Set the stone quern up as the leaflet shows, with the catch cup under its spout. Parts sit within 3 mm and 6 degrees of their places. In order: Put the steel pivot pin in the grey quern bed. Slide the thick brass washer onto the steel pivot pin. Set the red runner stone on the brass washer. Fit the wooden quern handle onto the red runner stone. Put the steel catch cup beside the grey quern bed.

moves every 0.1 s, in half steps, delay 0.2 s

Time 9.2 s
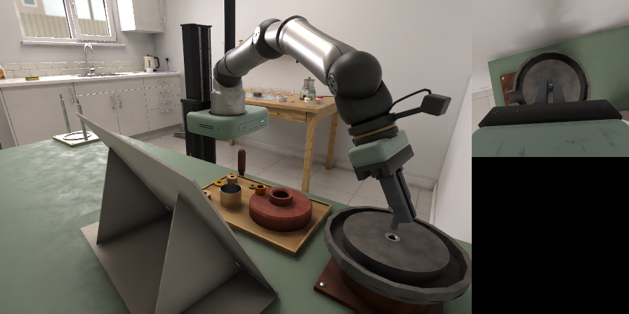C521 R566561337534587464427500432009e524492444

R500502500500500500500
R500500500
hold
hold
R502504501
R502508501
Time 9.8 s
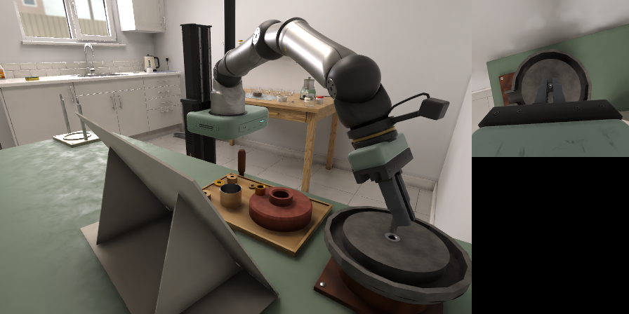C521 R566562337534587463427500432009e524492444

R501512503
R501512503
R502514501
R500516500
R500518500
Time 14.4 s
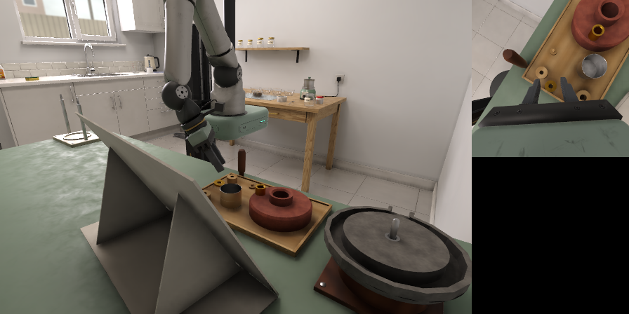C521 R490577427549587499497500400041e466448472

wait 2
R500510500503500503500
R497522501507500509500
R497536503512502515500
R497544503513502516500
R497542501509502512500
R499536502504500506500e514520473
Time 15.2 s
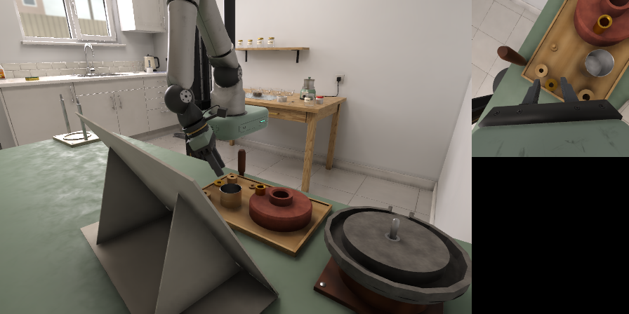C521 R490583427542590504496506400041e471451466

R499522502
R501514498
hold
R500502500
R500500500500500500460
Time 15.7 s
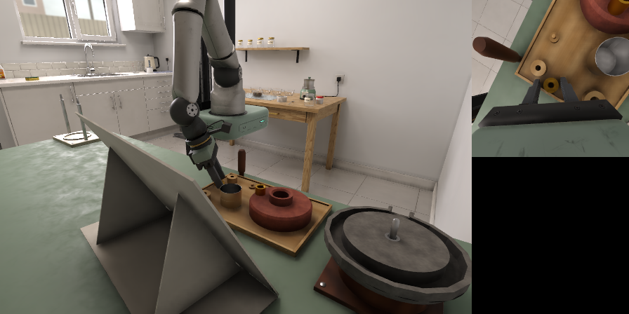C521 R490590427539592507496509401041e472455462

hold
hold
hold
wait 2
R500492500496500501500
R501480496493502502500
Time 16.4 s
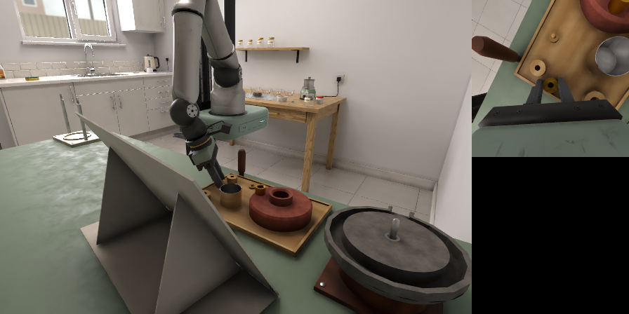C521 R490590427539592507496509401030e472455462

R509462486489504500500
R520448475489506500500
R534440459492510499500
R548440443494512498500
R560450430497516497500
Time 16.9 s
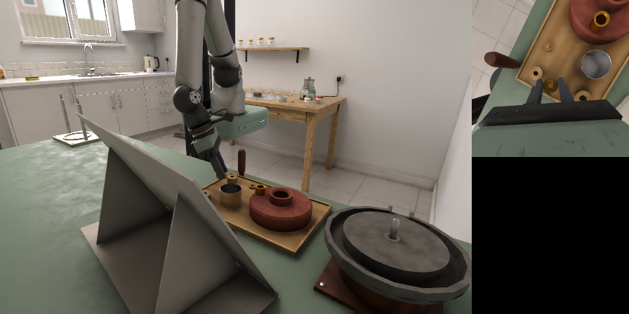C521 R494579422539592497491501400030e476447469

R569462423499520496500
R571472417499522496500
R571476415497522497500
R574478414497522497500
R574478414498522495500
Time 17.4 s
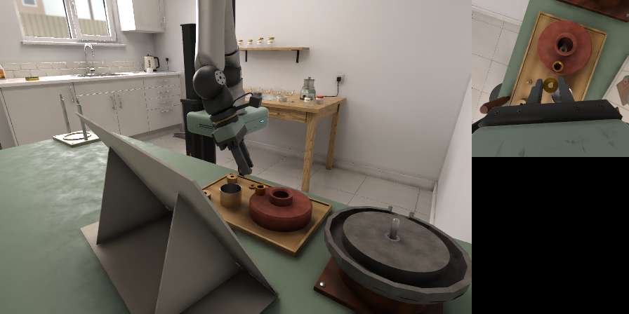C521 R512569400540591489473500404030e487447467

R573478416498522495500
R572476413497522497500
R572478413499522497500
R572478413497522497500
R574478414497522497500e561538478
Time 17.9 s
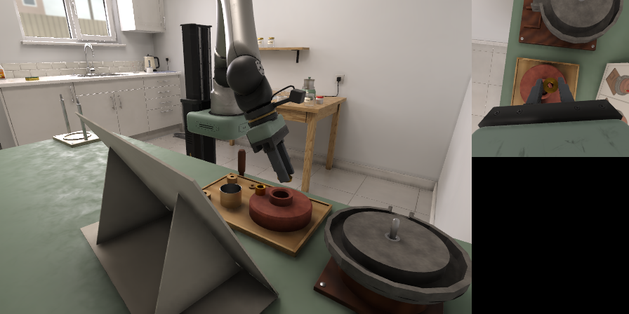C521 R532563377540589480453501412030e501455460

R571478415497522497500e564546476
R572478413497522497500
R569478415497522497500
R569484417497522497500
R564490423494520498500
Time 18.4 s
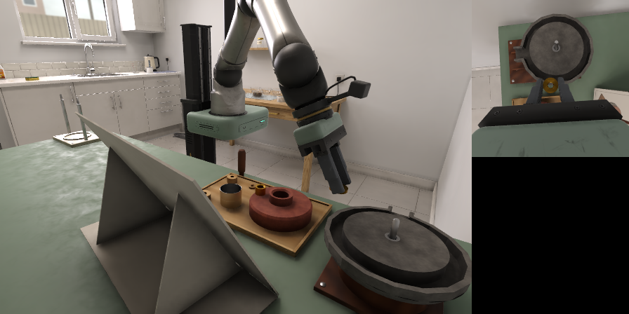C521 R552556353537588470436501423030e517469453

R550498439496516499500
R533506457497512497500
R515512476
R506512489498502499500
R501510498
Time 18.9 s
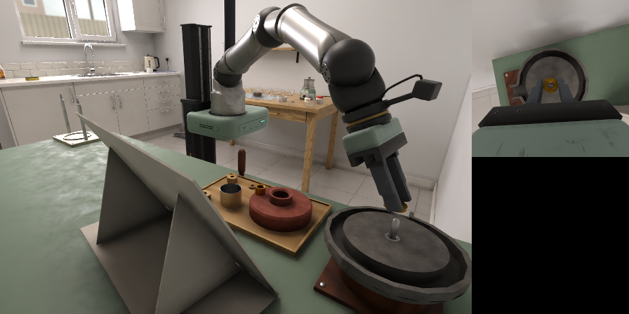C521 R565557339534587463427500432030e524486446

hold
R498502499
hold
hold
hold
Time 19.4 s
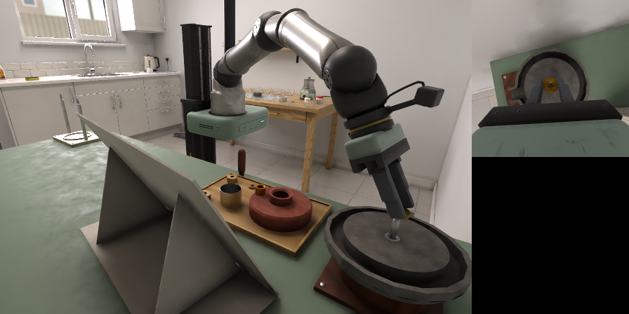C521 R565558338534586463426500432030e525487446

hold
R500504500
R500508500
R500512500
R500512500
R500512500
R500514500
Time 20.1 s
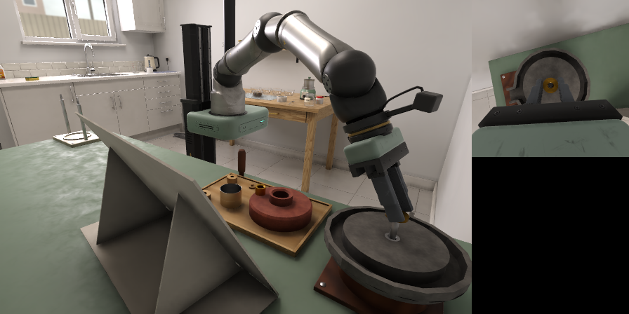C521 R565560338534586463426500432030e525488446

R500518500
R500520500
R500522500
R502522501
R502520501
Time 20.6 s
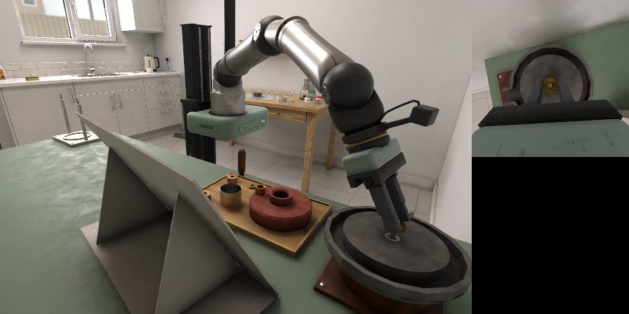C521 R565565338534586463426500432030e525490445

R500516500
R498512499
R500508500
hold
hold
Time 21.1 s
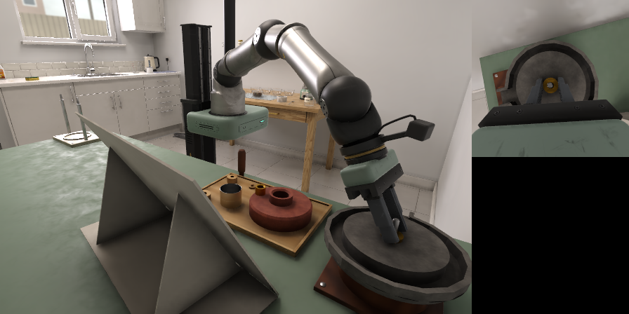C521 R565569338534586463426500432030e525492444

R500504500500500500523
hold
R504504501502500501500
hold
R503500503
R501494504
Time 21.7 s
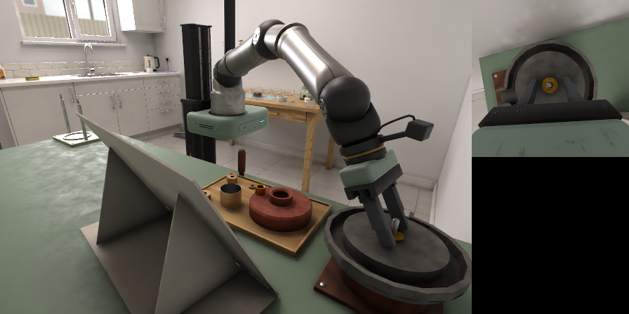C521 R564569338534587463426500432053e525493444

R491484514498496499505
R476474530498492499500
R461474550499488497506
R449482569499484497500
R438492582499480497505e442410532
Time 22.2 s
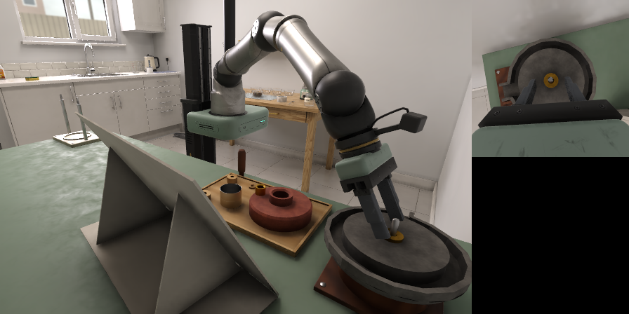C521 R561565343536586464429500429065e521480448

R436500589499478497500
R435504591499478497504
R433506591499478497500
R433508591499478496504
R436510589499478496500
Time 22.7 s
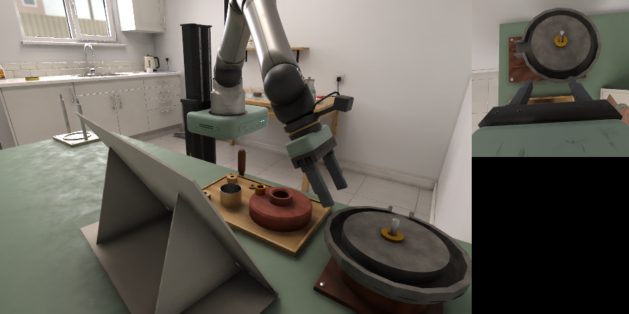C521 R544564366544584469444499417074e501459456

R441510581499480497500
R453512564499484497500
R468516541501490498500
R482514521
R493508508503498499503
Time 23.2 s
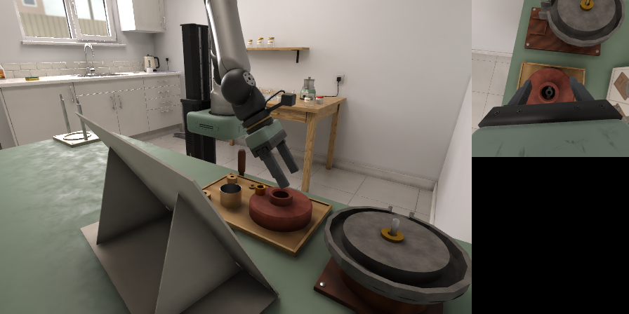C521 R529567387551582476459499409078e483453462

hold
hold
hold
hold
hold
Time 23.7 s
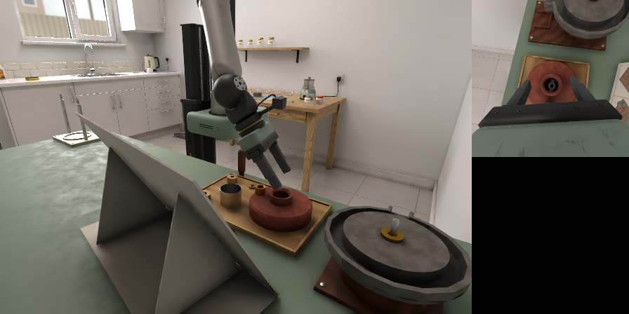C521 R528569389552582478460500408081e482453461

R500508500
R500516500498504499500
R501524498498506499500
R501530498500506500500
R501534498
R500530500
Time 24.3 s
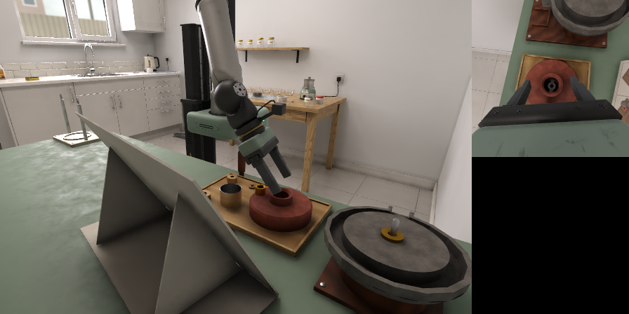C521 R528574389552582475457500410081e481456459

R500526500
R500522500
R500516500
R500508500
hold
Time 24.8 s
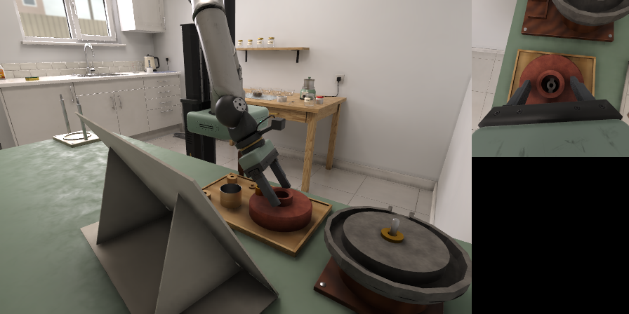C521 R528580389551582475457500410081e478461456

hold
R500500500500500500460
R500500500500500500460
R500500500500500500460
R500500500500500500490
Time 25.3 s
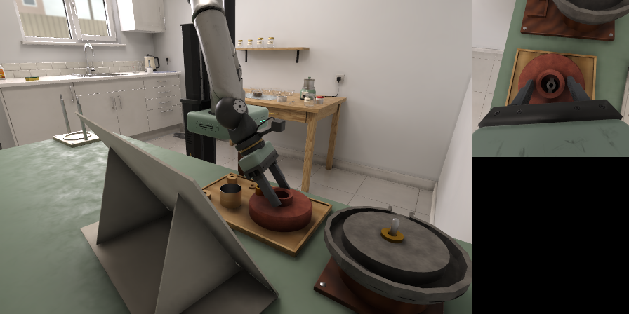C521 R528581389551582475457500410054e478461455

R500500500500500500490
R500500500500500500490
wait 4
R500492500e509492505
R500482500e511486510
R501464498e515474518
R504440495e520462526
R512424485e527460531
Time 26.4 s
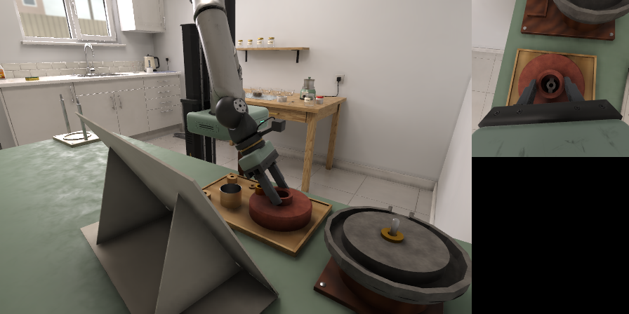C521 R528579389551583476457501410055e481459457

R516410474e534464529
R528406457e539474521
R538410442e543486509
R548424432e544504495
R555432426e544516484
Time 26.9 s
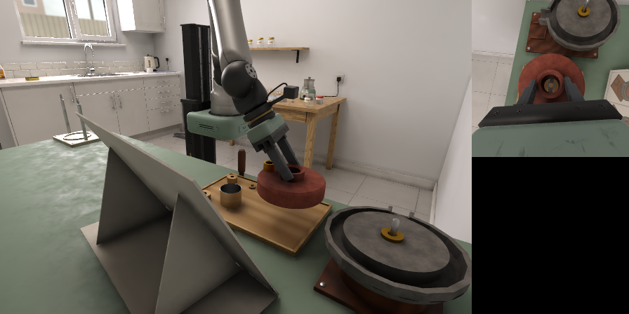C521 R534559380551583476457501410055e491452462

R559442421e544530473
R560452418e545544465
R561462416e545556459
R561468414
R559478415
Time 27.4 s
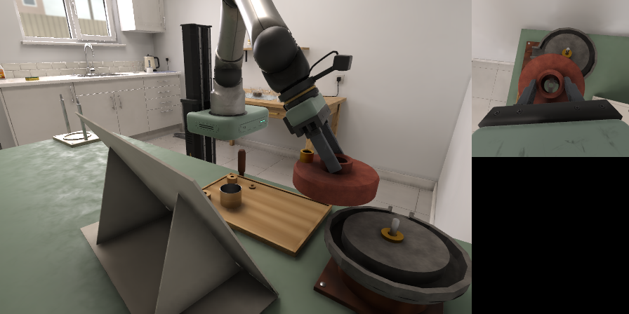C521 R551547359551583477457501410055e505462454

R554486422
R542492437
R529494455
R513496477
R503496491
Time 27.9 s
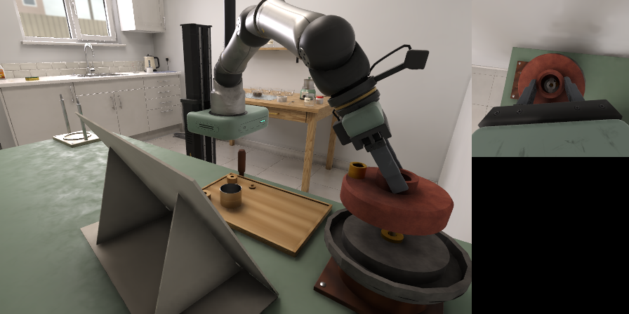C521 R564547340551583476457501410055e514489442

R498494499
R498492499
hold
R497488501
hold
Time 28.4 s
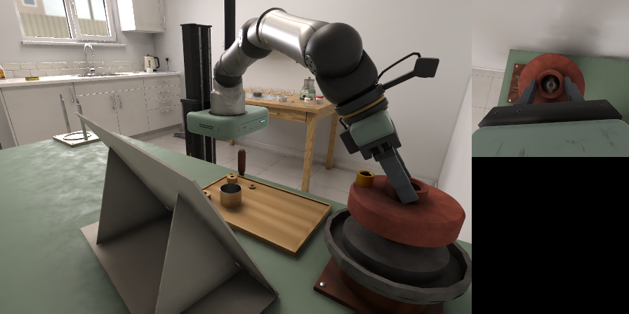C521 R565549339551583476457500410055e514492441

hold
hold
R497492501
R499496502499502497500
R499500502
R497500501
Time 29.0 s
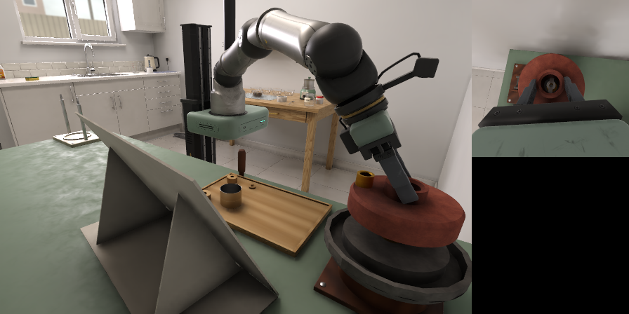C521 R565549339551582475456500410055e514491441

R497502503
R497504501
R499508502
R497512501
R497512503
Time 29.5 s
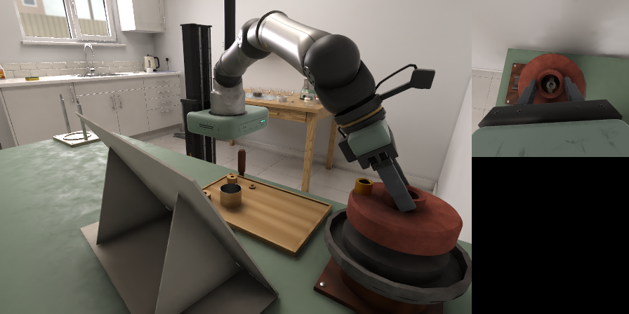C521 R565553339551582475456500410055e514492441

R497510501
R497508501
R497504501
R497498503499500497500
R497496501
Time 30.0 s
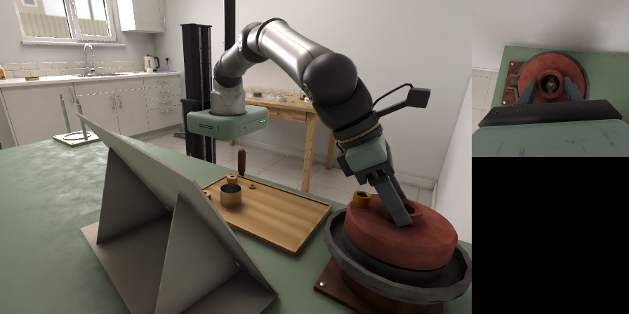C521 R565559339551582475456500410055e514494440

hold
hold
R497490501
hold
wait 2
R497490503
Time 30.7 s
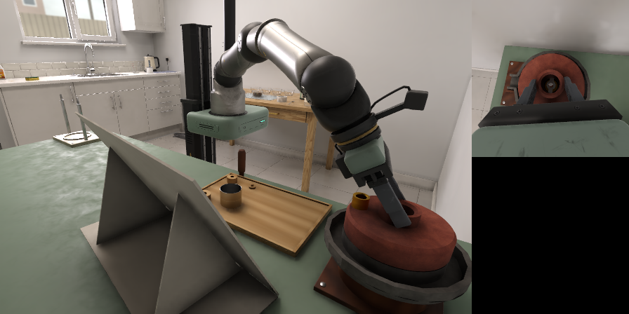C521 R565559339552582475456500410055e514494440

hold
hold
hold
hold
R500498500500500500519
hold
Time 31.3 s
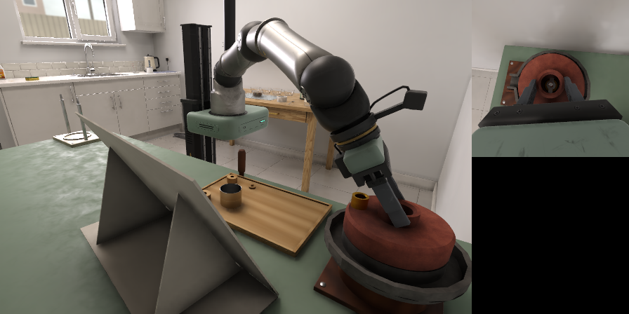C521 R564559339552582475456500410055e514493441

hold
hold
R499502502
R501496503
R497482508500498500500
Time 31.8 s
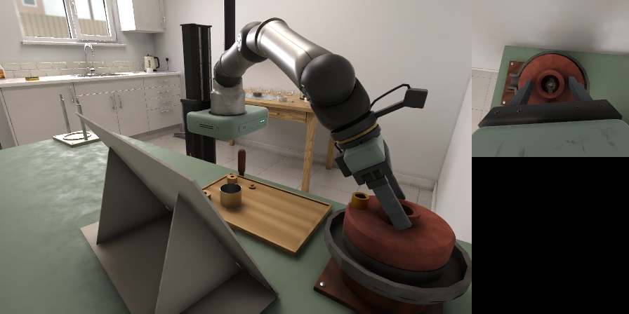C521 R565558339552582475456500410074e514494441

R492468516499494502500
R481462534499490502497
R471466556501484503500
R460476575503480503500
R451490587502476505500
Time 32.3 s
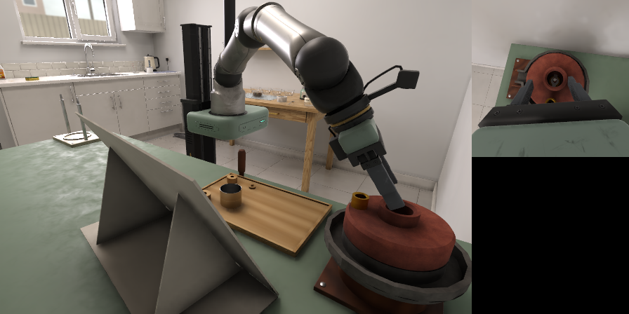C521 R561551346552582478463499407071e510480445

R448500596502474505495
R447504600502472505500
R444510601502472505497
R444514601502470505500
R443514603502470505500
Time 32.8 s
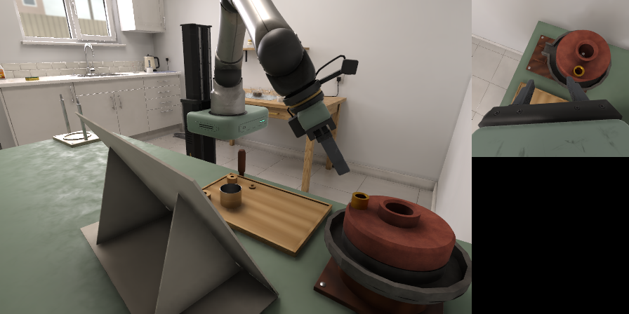C521 R547551372552585491486499401063e499459456

R443514603501470504500
R443516603500470506495
R441516602502470507500e481462540
R441516602502472505500
R441516602501472504500
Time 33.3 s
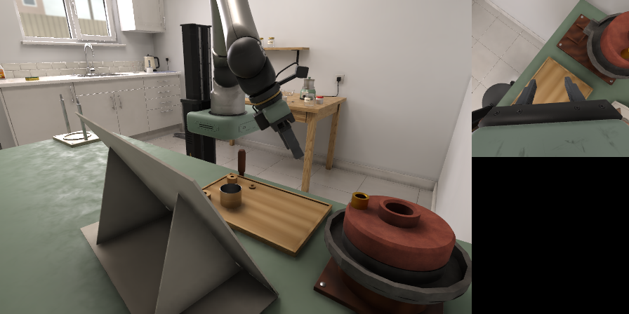C521 R531554400548587505514498401058e490447467

R441516602500470506500
R441514602500470506500
R441516602501470504500
R442516600501472504500
R449516588501474504500
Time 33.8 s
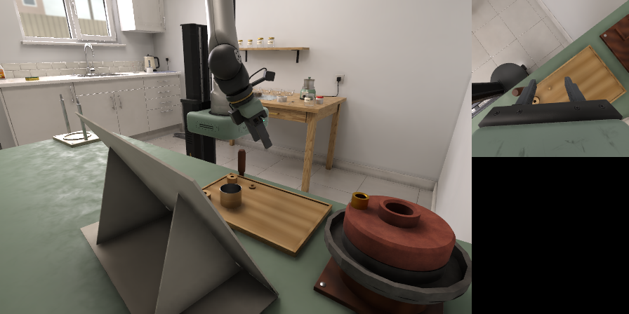C521 R516559428542589517540499408058e484439479

R458518570501480504500
R470518547499486504500
R485514524499492502500
R495510509
hold
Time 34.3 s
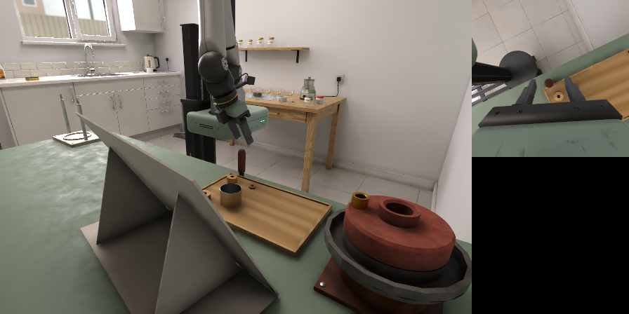C521 R506563445536591522554499416058e482436484

hold
hold
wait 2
R500506500
R502514501502500501500
R502524501
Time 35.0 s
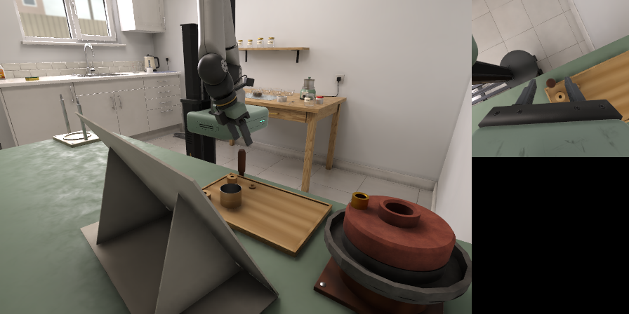C521 R506564445536591522554499416058e482436483

R500532500
R500536500
R500534500
R500534500
R500534500
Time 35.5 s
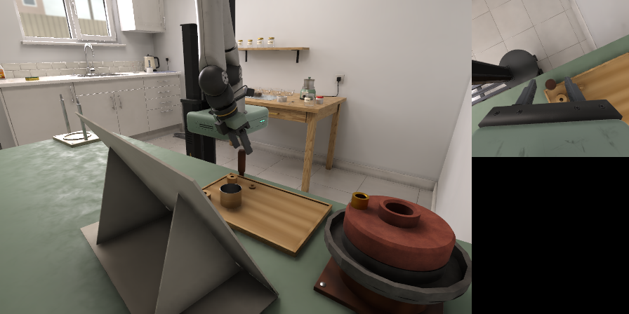C521 R506572445535591523554500416058e480441476

R500530500
R500524500
R500516500
R500510500
R500504500
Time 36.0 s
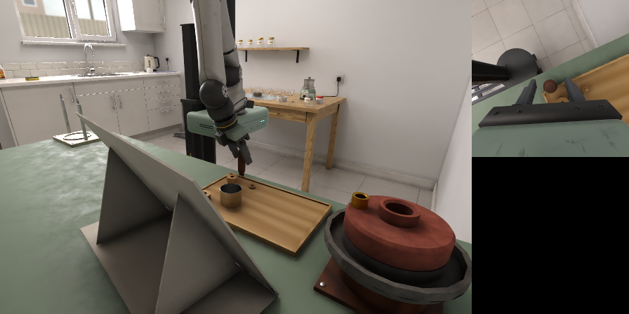C521 R506580445535591523554500416058e479445471

hold
R500500500500500500460
R500500500500500500460
R500500500500500500460
R500500500500500500472
hold
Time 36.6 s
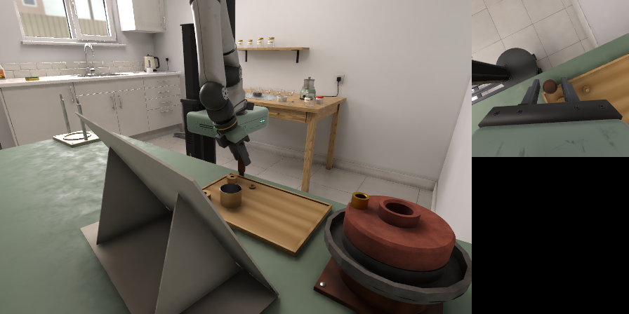C521 R506580445535591523554500416028e478445470

hold
hold
hold
R500492500
R501480498
R507464488500506500500
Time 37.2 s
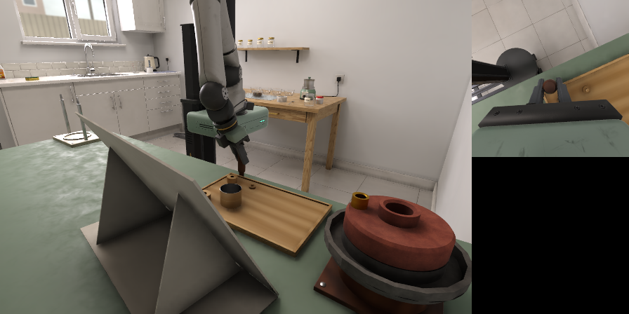C521 R506580445535591523554500416024e479445471

R515450471500514500500
R527444448500526500500
R537446426500538500500
R546450408501546498500
R550456399501550498500
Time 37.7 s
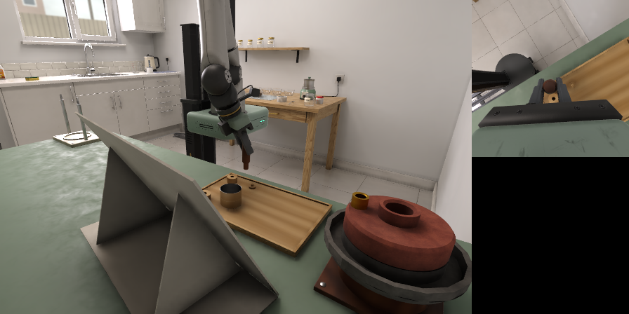C521 R512567434539591516537500407024e483440477

R552458398500552500500
R553460396500554500500
R551460395498554499500
R549460394498554499500
R549458394500554500500
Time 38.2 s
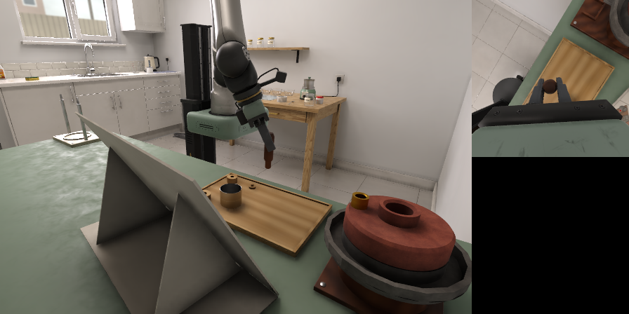C521 R526555406542591496488501401024e492441475

R548458396500554500500
R548460396497552501500
R547460396497552501500
R547462396498554499500e573536475
R547464396498554499500
